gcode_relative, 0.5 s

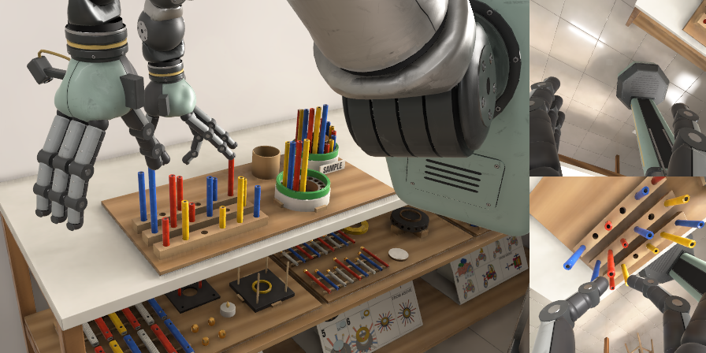R 560 -36 181, -7 -4 -100, -87 -49 8, 21, tips 0 -20 144, 23 103 129, 0 19 146, -23 103 129. L 389 292 323, 0 0 -100, 0 -100 0, 126, tips 0 76 145, 23 -74 147, 0 -74 147, -23 -74 147. Base. Camera -41 701 633, 43 -78 -46, -86 -51 5

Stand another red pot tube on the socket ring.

T1 G91 G1 X3.6 Y6.8 Z-36.2 A0.2 B0.2 C-1.0 S21.2
